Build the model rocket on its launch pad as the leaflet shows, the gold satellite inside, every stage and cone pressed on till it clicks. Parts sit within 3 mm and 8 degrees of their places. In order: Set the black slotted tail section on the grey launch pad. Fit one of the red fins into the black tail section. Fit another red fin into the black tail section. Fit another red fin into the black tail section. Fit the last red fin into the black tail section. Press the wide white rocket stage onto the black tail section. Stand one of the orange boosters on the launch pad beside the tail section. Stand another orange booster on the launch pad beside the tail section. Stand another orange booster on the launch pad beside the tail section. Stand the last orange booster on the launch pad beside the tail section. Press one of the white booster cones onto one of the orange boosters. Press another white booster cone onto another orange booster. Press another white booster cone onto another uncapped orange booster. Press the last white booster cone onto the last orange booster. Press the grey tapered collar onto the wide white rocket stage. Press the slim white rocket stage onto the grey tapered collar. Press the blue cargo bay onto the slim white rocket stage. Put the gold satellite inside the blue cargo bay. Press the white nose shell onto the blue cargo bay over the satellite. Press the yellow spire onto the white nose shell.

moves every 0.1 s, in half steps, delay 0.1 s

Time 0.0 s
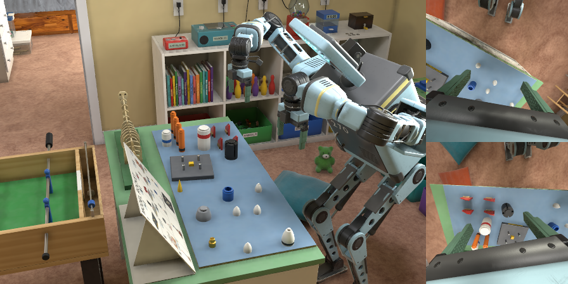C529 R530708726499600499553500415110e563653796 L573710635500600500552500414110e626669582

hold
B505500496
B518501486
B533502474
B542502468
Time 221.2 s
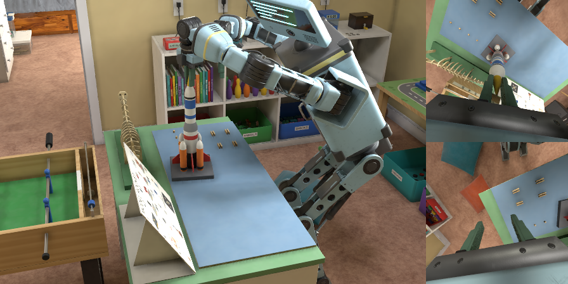C529 R511708789498600500511500401059e549672854 L481677684498600501558502419017e539646637

L497498500
L500490500
hold
hold
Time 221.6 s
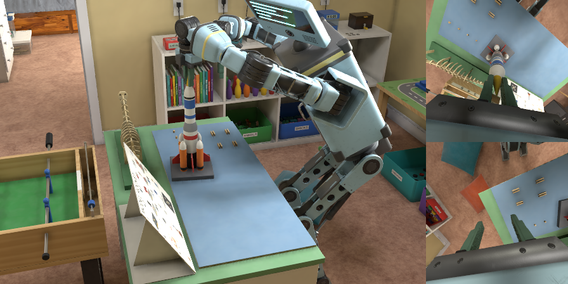C529 R510708789498600500511500401059e549672854 L481677684500600501558501419017e538645638

L500496500
hold
hold
hold
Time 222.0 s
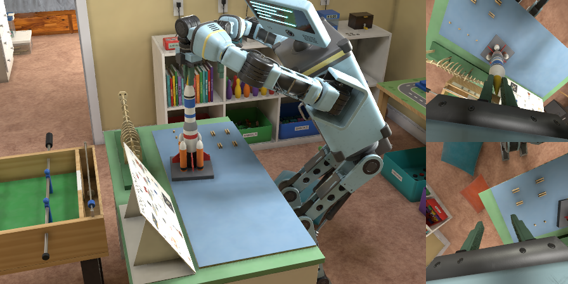C529 R510708789498600500511500401059e549672854 L481676684499600501558501419017e538645639

L500504500
L500508500500500500520
L500506500
L501502499
hold
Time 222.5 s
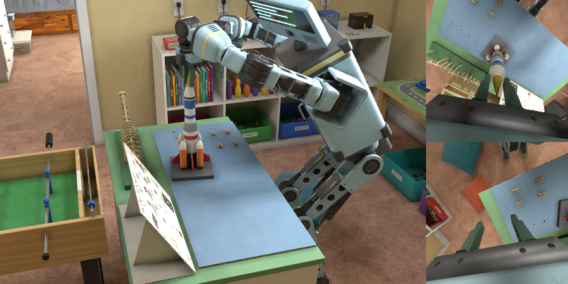C529 R510708789498600500511500401059e549672854 L481677684499600501558501419035e538646638

hold
hold
L499480501
L499456501
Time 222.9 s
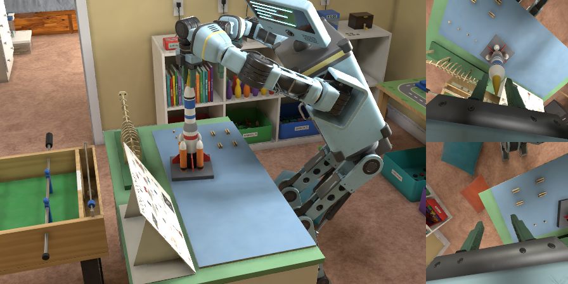C529 R510708789498600500511500401059e549672854 L481677684499600501558501419037e538646638

L501434501
L504428498
L515438486
L528458474
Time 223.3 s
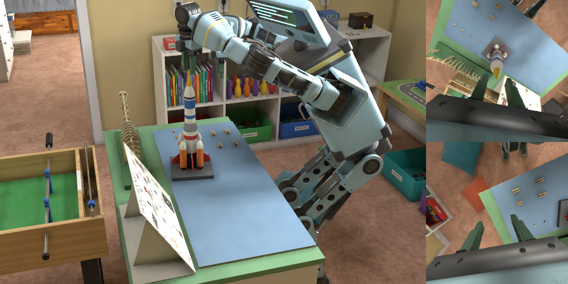C529 R510708789498600500511500401059e549672854 L481663684499600501558501419037e539640644

L544488456e526490435
L556516443e533502406
L564534437
L566542438
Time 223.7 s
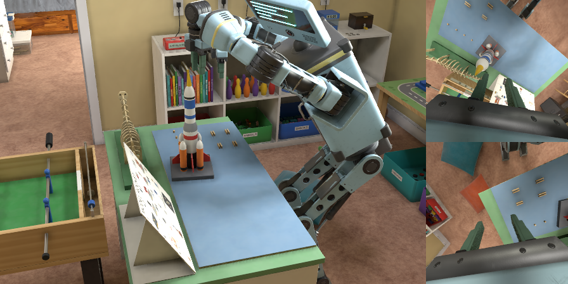C529 R510708789498600500511500401059e549672854 L492662673499600501558501419037e545638631

L564544440500500497500
L563544438
L564546437
L566546438e558528426
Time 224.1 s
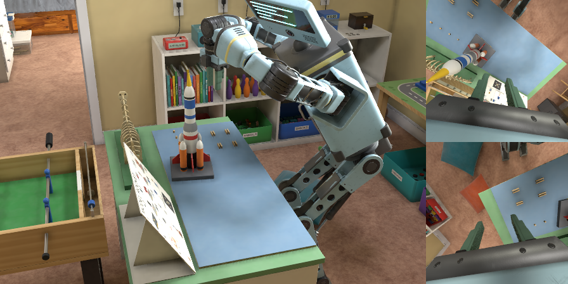C529 R510708789498600500511500401059e549672854 L506672660499600500558501419037e554644611

L564544440
L563542441
L556538446500502497500
L546532455
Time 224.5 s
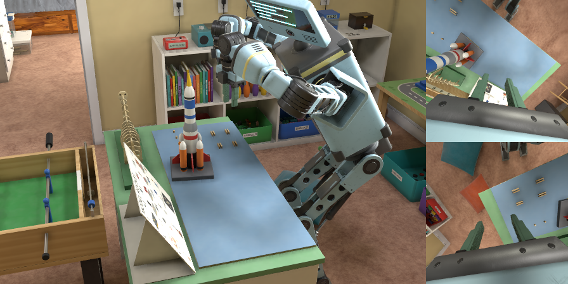C529 R510708789498600500511500401059e549672854 L521681647500600500558501419037e568652595

L532524470
L520514480500500500500
L509506490
L503502497
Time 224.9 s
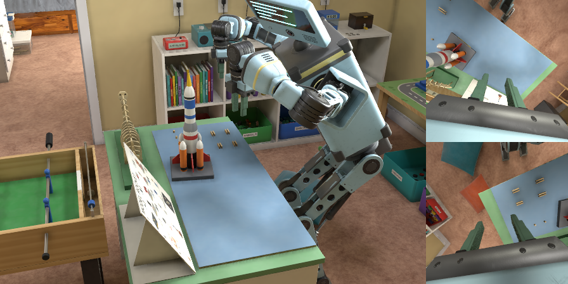C529 R510708789498600500511500401059e549672854 L527686641500600501558501418037e576657589

hold
hold
hold
hold
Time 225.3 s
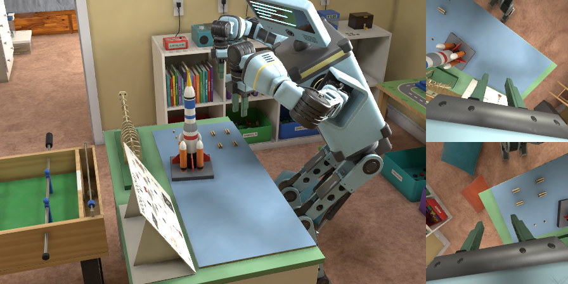C529 R510708789498600500511500401059e549672854 L527686641500600500558500418037e577657588

hold
hold
hold
hold
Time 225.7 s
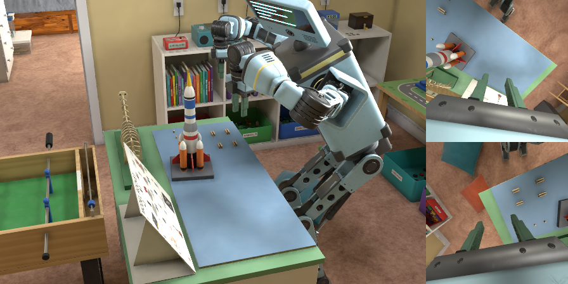C529 R510708789498600500511500401059e549672854 L527686641500600500558500418037e577657588

done
